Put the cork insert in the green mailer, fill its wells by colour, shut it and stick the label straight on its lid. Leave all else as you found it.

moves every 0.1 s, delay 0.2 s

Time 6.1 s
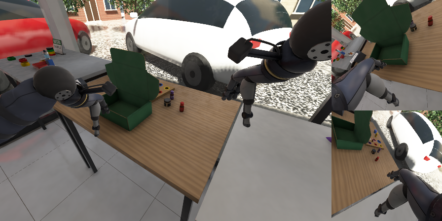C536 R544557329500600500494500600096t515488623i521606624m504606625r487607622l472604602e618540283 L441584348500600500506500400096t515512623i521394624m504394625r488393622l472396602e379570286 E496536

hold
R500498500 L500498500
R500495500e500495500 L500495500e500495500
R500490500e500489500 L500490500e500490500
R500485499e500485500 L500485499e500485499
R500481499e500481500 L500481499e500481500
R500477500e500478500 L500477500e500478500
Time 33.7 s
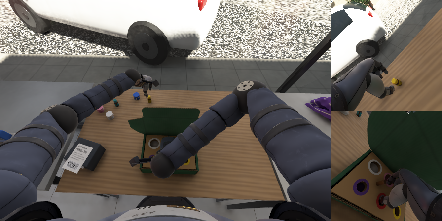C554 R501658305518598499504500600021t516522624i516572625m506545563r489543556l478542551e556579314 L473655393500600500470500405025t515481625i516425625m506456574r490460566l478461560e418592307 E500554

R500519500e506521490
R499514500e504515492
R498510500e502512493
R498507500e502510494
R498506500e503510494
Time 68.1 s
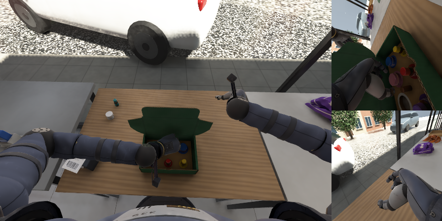C554 R568629363474571566593500536039t515510624i515583625m506544574r490540566l479539559e617589271 L500661314489587548403500477035t515488625i515419626m506456574r490459565l479461559e403602292 E500554

L457487496500483500500e473493483
L455494497501482500500e474495479
L455500498501481500500e474496476
L454502499500482500500e475493475
L453504499500482500500e476491476
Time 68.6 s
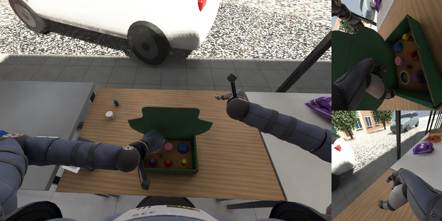C554 R568629363474571566593500536039t515510624i515583625m506544574r490540566l479539559e618589271 L480651313476587544412500452040t515491624i515416625m506456574r490459566l479461559e390598285 E500554

L452506501501482501500e477489477
L451507504501482501500e478487478
L451507508501484500500e479483480
L455506518500488500500
L460504528500494500500
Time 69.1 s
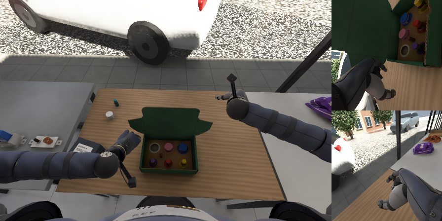C554 R568629363474571566593500536039t515510624i515583625m506544574r490540566l479539559e617589271 L453654313463586534434501425040t515491624i515416625m506456574r490459566l479461559e376593272 E500554

R500500501 L473502538500503500500
L484501546500512501500
L484502547499516501500
L479503545499516500500
L472501542500515499500e495479505
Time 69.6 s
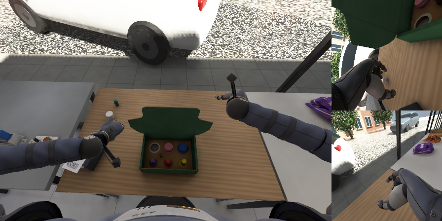C554 R568629363474571566593500536039t515510624i515583625m506544574r490540566l479539559e618589271 L436656328461586532439501421040t515491624i515416625m506456574r490459566l479461559e369582268 E500554

L468499540500515499500
L473497539500515500500
L480497539500514500500
L488502531500511500500
L494510518500506500500
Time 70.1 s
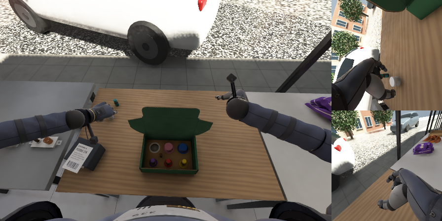C554 R568629363474571566593500536039t515510624i515583625m506544574r490540566l479539559e617589271 L422657352471587541418500442040t515491624i515416625m506456574r490459566l479461559e368571273 E500554

L498511506
L499504500500501500500
L500500499
hold
hold
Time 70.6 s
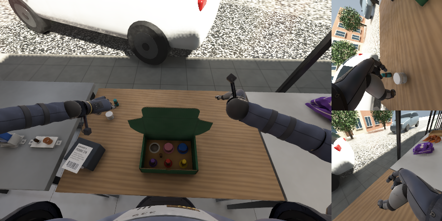C554 R568629363474571566593500536039t515510624i515583625m506544574r490540566l479539559e617589271 L418659364477587545411500454040t515491624i515416625m506456574r490459566l479461559e371567281 E500554

hold
L500508499
L500515499t500495500i500504500
L500518500i500505500
L500516501t500494500i500505500
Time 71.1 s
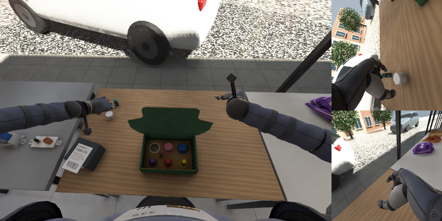C554 R568629363474571566593500536039t515510624i515583625m506544574r490540566l479539559e617589271 L418661364477586545411500454040t515491624i515416625m506456574r490459566l479461559e372568282 E500554

L500514500t500496500i500505500
L501511499t500497500i500505500
L500506499t500497500i500505500
Lt500496500i500505500
Lt500496500i500505500
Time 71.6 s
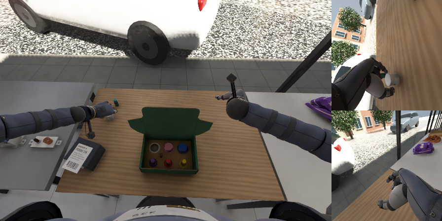C554 R568629363474571566593500536039t515510624i515583625m506544574r490540566l479539559e617589271 L418669364477587544411500454029t515484624i515423626m506456574r490459566l479461559e374575282 E500554

Lt500496500i500505500
Lt500496500i500506500
L500500500t500498500i500503500
Lt501493499i501507499m500500499r500500499l500500499
Lt501488498i501511497m500500497r500500497l500500497
L500499500t501487497i501513496
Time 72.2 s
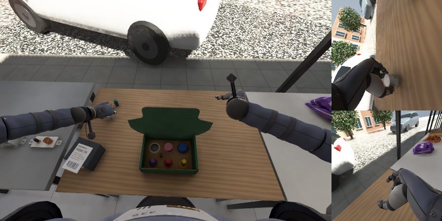C554 R568629363474571566593500536039t515510624i515583625m506544574r490540566l479539559e617589271 L418669364477586545411500454022t515480625i515429626m506456574r490459566l479461559e374575282 E500554

L500491500t501485497i502515496m500500497r500500497l501499497
L500481499i502514497m500500497r500500497l501499498
L504470495m500500497l501499498
L508464488m500500497r500500497l500500498
L514466476
L520473465m500500497r500499497l500500498
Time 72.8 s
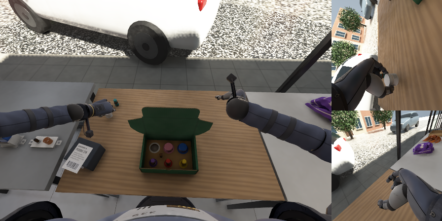C554 R568629363474571566593500536039t515510624i515583625m506544574r490540566l479539559e617589271 L419662363477586545411500454020t515479624i515430625m506456569r490459561l479460555e372570281 E500554

L523481459
L523487457m500500497r500499498l500499498
L523491456e493500482
L524493456m500499498r500499498
L527494457
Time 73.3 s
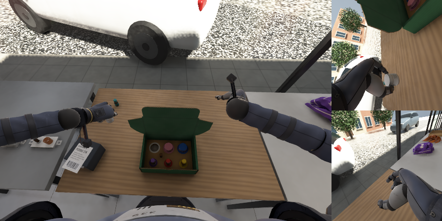C554 R568629363474571566593500536039t515510624i515583625m506544574r490540566l479539559e617589271 L429648344477586545411500454020t515479624i515430626m506456565r490458557l479459552e364567268 E500554

L530495459
L535495464
L541496470
L545497478e519526529
L549497486
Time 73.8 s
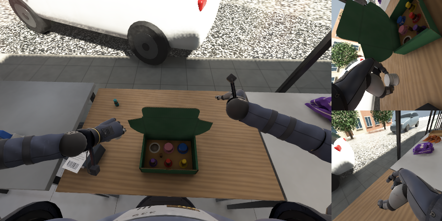C554 R568629363474571566593500536039t515510624i515583625m506544574r490540566l479539559e617589271 L444645321477586545411500454021t515479624i515431626m506455563r490458556l478459551e364571265 E500554

L551498494
L550502499
L546512502e543531532
L540522504e540527523
L526531504e527523509
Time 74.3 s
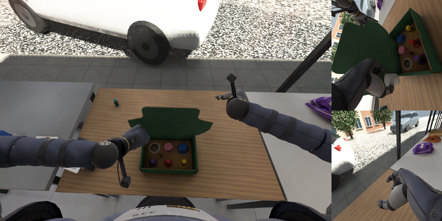C554 R568629363474571566593500536039t515510624i515583625m506544574r490540566l479539559e617589271 L468643314477586545411500454021t515479624i515431626m506455563r490458556l478459551e381588283 E500554

L512534502e514518498
L503529500e506512494
L500520499e503507495
L500511499
hold
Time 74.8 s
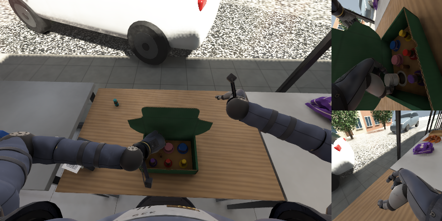C554 R568629363474571566593500536039t515510624i515583625m506544574r490540566l479539559e617589271 L483658315476587544411499454021t515479624i515430626m506455563r490458556l478459551e394600287 E500554

hold
hold
hold
hold
L500502500499500500500
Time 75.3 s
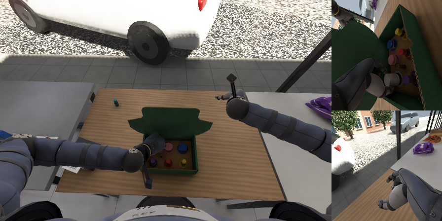C554 R568629363474571566593500536039t515510624i515583625m506544574r490540566l479539559e617589271 L483662315477586545411500454021t515479624i515430626m506455563r490458556l478459551e394601287 E500554

L501504500
L501505500
L500505500
L500506500
L500507500
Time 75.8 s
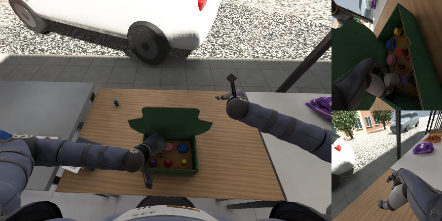C554 R568629363474571566593500536039t515510624i515583625m506544574r490540566l479539559e617589271 L484664315477587544411499454021t515479624i515430626m506455563r490458556l478459551e395601287 E500554

L500507500
L500507500
hold
hold
hold
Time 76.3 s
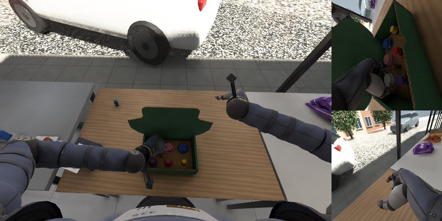C554 R568629363474571566593500536039t515510624i515583625m506544574r490540566l479539559e617589271 L484667315477587544411499454021t515479624i515430626m506455563r490458556l478459551e395603286 E500554

Lt500493499i500507499
Lt500499500i500501500
Lt500502500i500499500
Lt500503500i501498500
Lt500504500i500496500
Lt500505500i500493500m500501503r500501502l500501502
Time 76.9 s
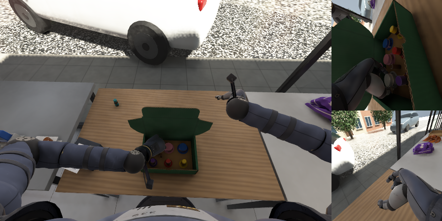C554 R568629363474571566593500536039t515510624i515583625m506544574r490540566l479539559e617589271 L484668315477587544411499454023t515480625i515429626m506455563r490458556l478459551e395603285 E500554

Lt500502500i500495500m500500506r500503503l501503503
Lm500500506r500502506l500501505
Lm500500506l500501503
Lm500501505r500500503l500500502
Lm500501504r500500502l501500502
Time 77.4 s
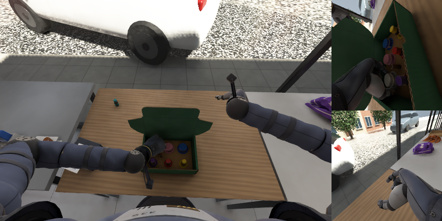C554 R568629363474571566593500536039t515510624i515583625m506544574r490540566l479539559e617589271 L484667315477587544411499454030t515485625i515422626m506456568r490460559l479461554e395603286 E500554

Lr500500502
L500497500r500500502
L500490500m500500501r500500502l500500502
L500482500t500506500i500493500r500500502
L500475499
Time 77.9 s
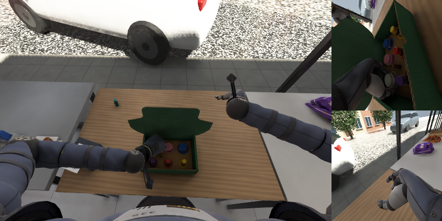C554 R568629363474571566593500536039t515510624i515583625m506544574r490540566l479539559e617589271 L484667315477587544411499454029t515484625i515422626m506457574r490460564l479461557e395603286 E500554

L501473495e498491507
L504474489e501494507
L507473483t500501500e505499506
L508469478e508502506
L508471478e510503506
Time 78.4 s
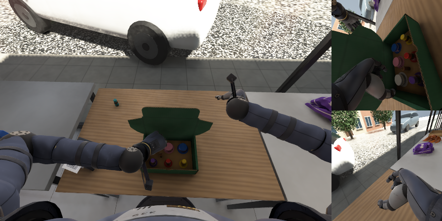C554 R568629363474571566593500536039t515510624i515583625m506544574r490540566l479539559e617589271 L484654313477587544411500455038t515490625i515416626m506457574r490460566l479461559e394599288 E500554

L506479483e510503505
L504489490
L502496496
hold
hold
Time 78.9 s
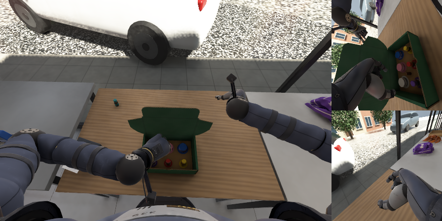C554 R568629363474571566593500536039t515510624i515583625m506544574r490540566l479539559e617589271 L488642303477587544411500455039t515491625i515416626m506457574r490460566l479461559e399600291 E500554

hold
Lt500502500i500497500m500500504r500500501
Lt500509500i502490500m499497520r500502512l501502505
Lt500516500i504483500m498476542r498488541l501500526
Lt500518499i505483499m498445545r496460554l497476546
Lt500513498m499447529r496435541l492441539
Li502496499m500465508r499451517l492438516
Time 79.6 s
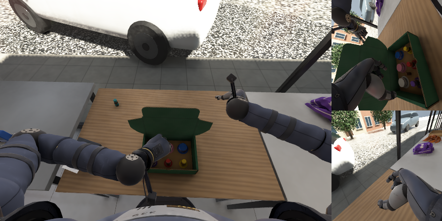C554 R568629363474571566593500536039t515510624i515583625m506544574r490540566l479539559e617589271 L488642303477587544411499454055t515499625i517405626m505453597r490462582l480464568e399600291 E500554

Lm500483499r501475500l497462498
Lm500491499r501488497l500486495
hold
Li500499500l500496498
hold
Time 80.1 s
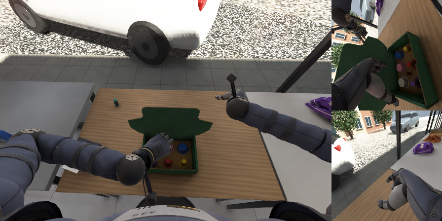C554 R568629363474571566593500536039t515510624i515583625m506544574r490540566l479539559e617589271 L488642303477587544411499454096t515512623i521395624m504396625r488399623l472400604e399600291 E500554

hold
Rt500498500i501504501m500500504r500500501
Rt500491501i502511501m499503521r500497512l500499504
Rt500484500i504514501m498524542r498512541l500500526
Rt500482498i505517498m499548544r496539554l497524546
Rt500487498i502511498m499557528r497565540l492559539
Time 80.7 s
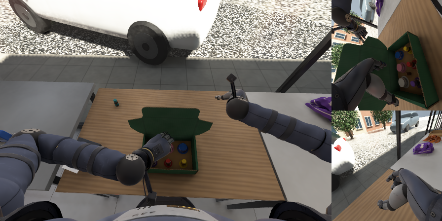C554 R568629363474571566593500536044t515507625i516588626m505543581r490539569l479539560e617589271 L488642303477587544411499454096t515512623i521396625m504394625r487393621l472396602e399600291 E500554

Ri502507498r500549517l493558518
Rm500520500r501526501l497537499
Rr501512498l500515495
Rr500508498
Rm500501500l499505497
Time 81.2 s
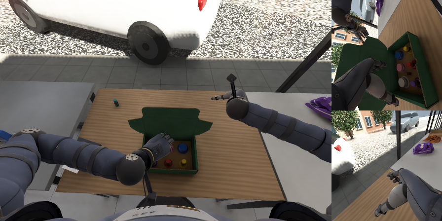C554 R568629363474571566593500536096t515488623i520605624m504602626r487597624l472593607e617589271 L488642303477587544411499454096t515512623i521396625m504394625r487393621l472396602e399600291 E500554

hold
hold
B493500500
B480500500
B465500500
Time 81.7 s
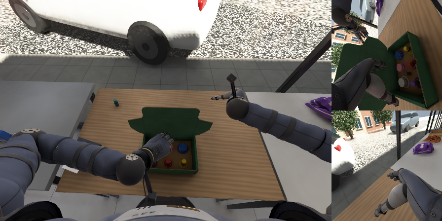C554 R568629363474571566593500536096t515488623i521606624m504607625r488607622l472601604e617589271 L488642303477587544411499454096t515512623i521396625m504394625r487393621l472396602e399600291 E500554

B453500500
B447500500
B448500499
B456500499
B468500500
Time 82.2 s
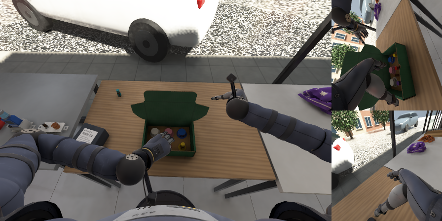C554 R568629363474571566593500536096t515488623i521606624m504607625r488607622l472601604e617589275 L488642303477587544411499454096t515512623i521396625m504394625r487393621l472396602e399601295 E500554

B483500500
hold
hold
hold
hold
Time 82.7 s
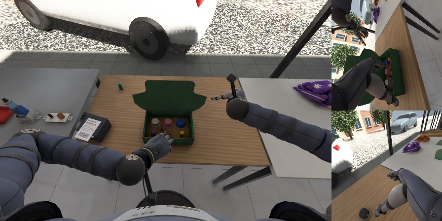C554 R568629363474570566593500536096t515488623i521606624m504607625r488607622l472601604e617589272 L488642303477587544411500454096t515512623i521396625m504394625r487393621l472396602e399601292 E500554

hold
hold
hold
hold
hold
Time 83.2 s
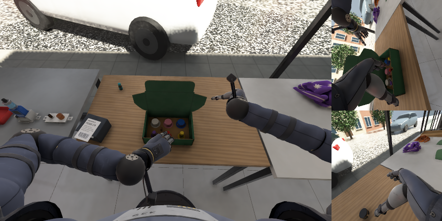C554 R568629363474571566593500536096t515488623i521606624m504607625r488607622l472601604e617589272 L488642303477587544411499454096t515512623i521396625m504394625r487393621l472396602e399601291 E500554

hold
hold
hold
hold
hold
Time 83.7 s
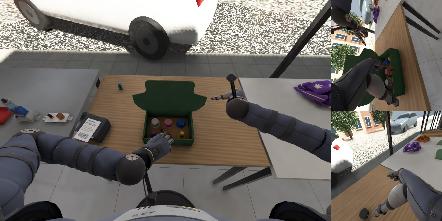C554 R568629363474571566593500536096t515488623i521606624m504607625r488607622l472601604e617589271 L488642303477587544411499454096t515512623i521396625m504394625r487393621l472396602e399600291 E500554

hold
hold
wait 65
R499500500i500498501m500498500r500499500l500501500 L500499501t500498500i500501500m500502500r500501500
R492502500t500509501i500486501m500490500r500491500l500491504 L501494506502499497500t500486501i500509500m500510500r500510500l500507504
R485504499t500511501i500484501m500487500r500488500l500490505 L502489513503498493500t500483501i500511500m500513500r500513500l500509505
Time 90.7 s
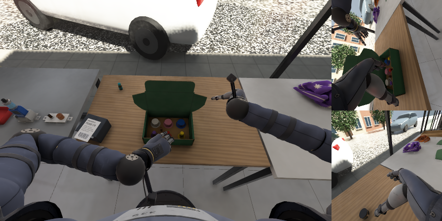C554 R568629363474571566593500536096t515488623i521606624m504607625r488607622l472601604e617589271 L488642303477587544411499454096t515512623i521396625m504394625r487393621l472396602e399600291 E500554

R482505499t500514501i500488500m500487500r500489500l500493503 L504482521505497488500t500485501i500510500m500513501r500512500l500509504
R484504499t500512500i500489500m500487500r500489500l500491502 L505475528507496485500t500487500i500511499m500513500r500512500l500510504
R491503499t500512500i500495500m500488500r500488500l500494501 L506472530508495484500t500494500i500512500m500512500r500513500l500508502
Rt500510500i500495500m500494500r500489500l500497500 L507471531508495484500t500495500i500505500m500505500r500506500l500510502e492492499
R500500500t500505500i500496500m500495500r500495500l499501499 L507472531508495484500t500497500i500504500m500505500r500505500e493493500
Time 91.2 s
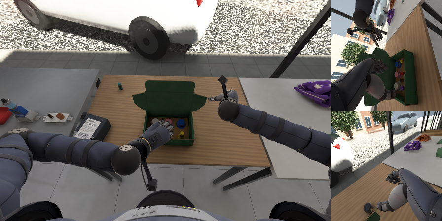C554 R560631363474571566593500536067t515505624i521586625m504588625r488590622l473586610e613593274 L491632314491586550416520450063t515491624i521413625m504412625r488411621l472409608e395598290 E500554

Rt500499500i500499500m500500501r500497500l499501498 L507472532508495484500t500494500i500503500m500501500
Rt500506500i500496500m500497500l499501498 L507473533508495483500t500498500i500503500m500503500
Rt500502500i500498500l500504498 L506474534508496483500t500493500i500504500m500502500
Rt500507500i500496500l500500499 L506475533508496484500t500502500i501500500m500501500
Rt500499500i501500500l500499500 L507475532508495484500t500502500i500499500e507506501
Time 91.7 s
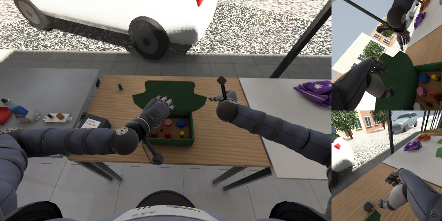C554 R560632363474571566593500536054t515513625i521581625m504582625r488582622l473583609e613593274 L496616332512577562432552448051t515486624i521420625m504419625r488418621l472417610e392596289 E500554

Ri500501500 L508473530508495484500e509507503
Ri500501500 L507471529508495484500e511509502
L507471527508495483500e514511502
L507471526508495483500
L507474528508495484500
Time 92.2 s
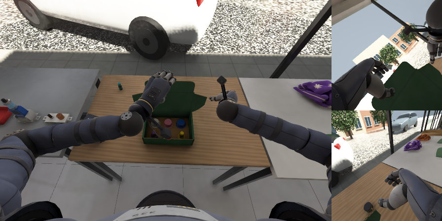C554 R560632363474571566593500536052t515514625i521580625m504581625r488581622l473583609e612593274 L500602348526563573454574452052t515486624i521419625m504419625r488418621l472417610e396599290 E500554

L507479529508496485500
L505491525506497489500e517510502
L502502520503498494500
L501508511
L500510503501499499500
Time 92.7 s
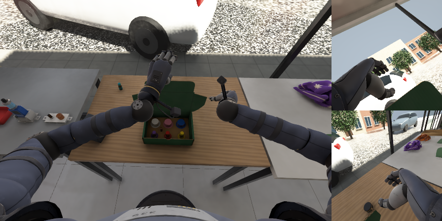C554 R560631363474571566593500536052t515513625i521580625m504581625r488581622l473583609e612593274 L504590364535544582481590460052t515487624i521419625m504419625r488418621l472417610e405605291 E500554

L500509499
L500509498
L500508497
L500506495
L500507494t501504500
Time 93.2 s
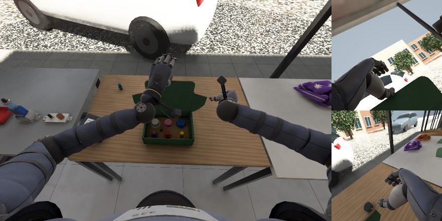C554 R560631363474571566593500536052t515513625i521580625m504581625r488581622l473583609e613593275 L504595366535542584484591461050t514485624i521419625m504419625r488418621l472417610e408608289 E500554

L500508494t501506500
L500509493t501509501
L500511493t501512501
L500512493t501515501
L500512492t502519501e497502495
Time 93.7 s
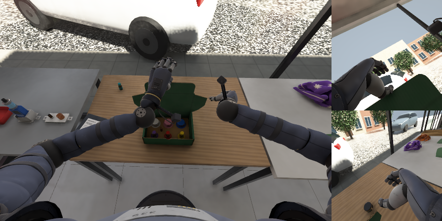C554 R560631363474571566593500536052t515513625i521580625m504581625r488581622l473583609e613593275 L504597363535542584484591462043t514477624i521419625m504419625r488418621l472417610e407610287 E500554

L500513492t502522501
L500514493500500500500t502525500
L500515492502500499500t502528500
L500516491504500498500t502531500
L500517491506500497500t502533500
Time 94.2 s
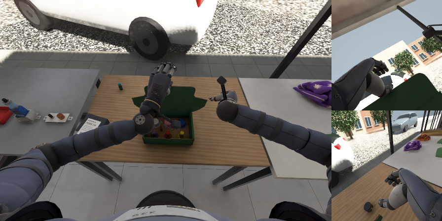C554 R560631363474571566593500536052t515513625i521580625m504581625r488581622l473583609e613594275 L503598358535541584484591462040t515474623i521419625m504419625r488418621l472417610e406611285 E500554

L499519492508500497500t502535499
L499522492511500496500t502537498
L499522491514500494500t501533496
L498517489516500494500t500518496
L497517487515500494500t499508497
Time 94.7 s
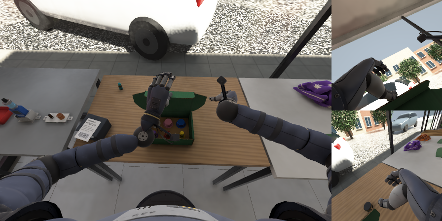C554 R560631363474571566593500536052t515513625i521580625m504581625r488581622l473583609e613594275 L502602351538524590491597478067t518501624i521419625m504419625r488418621l472417610e405616277 E500554

L498520489513500495500t499503499
L499523493511500496500t499498500
L499525498510500496500t499495500
L499524501509500496500t497496499
L499520503508500497500t497497499
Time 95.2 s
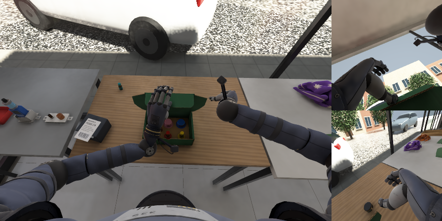C554 R560631363474571566593500536052t515513625i521580625m504581625r488581622l473583609e613593275 L501611345539497592501600502067t517501623i521419625m504419625r488418621l472417610e409620274 E500554

L500514502506500498500t497500499
L499500500501500500500t498501499
L499485498498500501500
L499475498497500501500t499502500
L499470499t499501500
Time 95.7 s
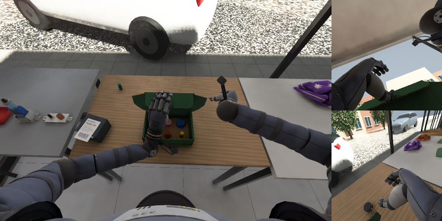C554 R560632363474571566593500536052t515513625i521580625m504581625r488581622l473583609e612593275 L501615345539487591505599512058t515492622i521419625m504419625r488418621l472417610e414621275 E500554

L500468503t499500500
L498470506t499498500
L488475506499499499500t500497501
L477482503497499497500t501496502
L468490498493497493500t501496502
